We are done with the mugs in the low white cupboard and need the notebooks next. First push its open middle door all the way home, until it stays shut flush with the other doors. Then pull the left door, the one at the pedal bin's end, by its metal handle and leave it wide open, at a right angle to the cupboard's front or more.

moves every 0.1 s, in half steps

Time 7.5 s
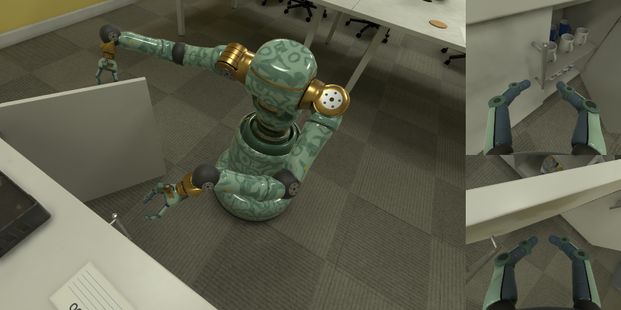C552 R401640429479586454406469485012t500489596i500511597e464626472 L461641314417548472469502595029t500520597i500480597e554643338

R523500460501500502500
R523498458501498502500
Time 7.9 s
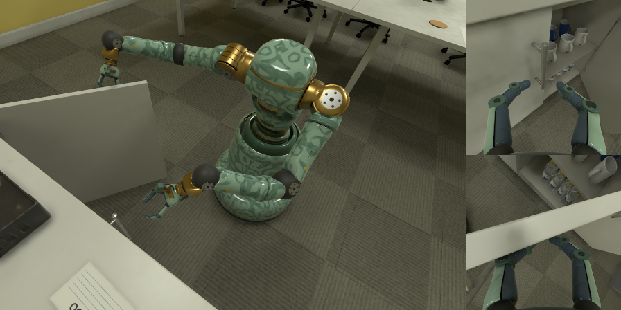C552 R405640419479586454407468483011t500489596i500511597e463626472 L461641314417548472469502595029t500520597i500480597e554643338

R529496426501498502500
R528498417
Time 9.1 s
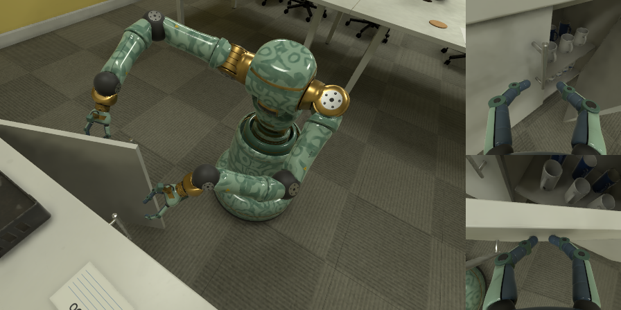C552 R412641363472579445404476514012t500488596i500511597e449588442 L461641314417548472469502595029t500520597i500480597e554643338

R491496427488520494500
R488498434488520497500
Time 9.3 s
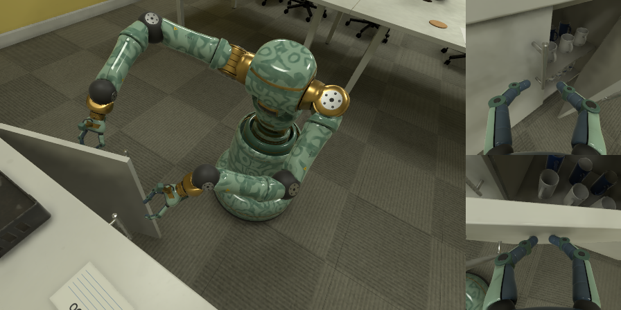C552 R411640355470577444405479522012t500488596i500511597e449585434 L461641314417548472469502595029t500520597i500480597e554643338

R485498439489520498500
R484496442490518500500
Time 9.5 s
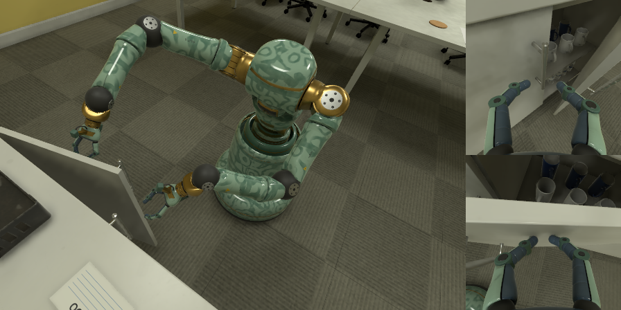C552 R409640348467575443407481530012t500488596i500511597e450585426 L461641314417548472469502595029t500520597i500480597e554643338

R485498449491516502500
R485498454492514503500
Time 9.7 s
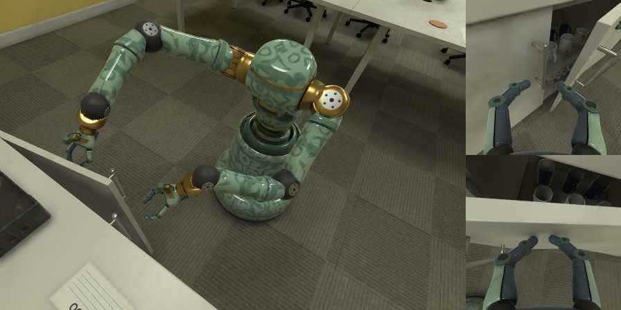C552 R407640342463574443409482536012t500488596i500511597e451585419 L461641314417548472469502595029t500520597i500480597e554643338

R486498458491514504500
R487498462492514506500
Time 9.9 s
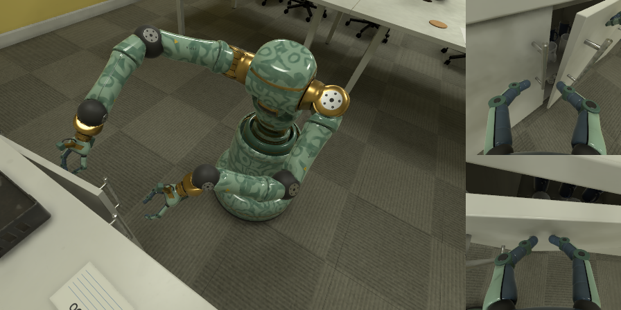C552 R405640337459571443411482542012t500488596i500511597e452586414 L461641314417548472469502595029t500520597i500480597e554643338

R486496465492512506500
R487498470495510506500
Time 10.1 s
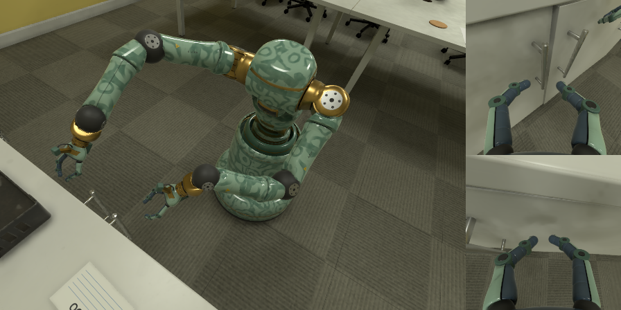C552 R403640333455569443413482546012t500488596i500511597e453587409 L461641314417548472469502595029t500520597i500480597e554643338

R491498474495508506500e505526466
R493498480496506505500e500528477
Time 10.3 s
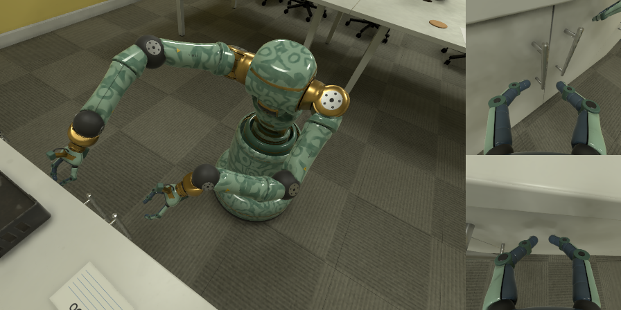C552 R401640330452567443415481549012t500488596i500511597e454589406 L461641314417548472469502595029t500520597i500480597e554643338

R495498486497506502500e503526480
hold
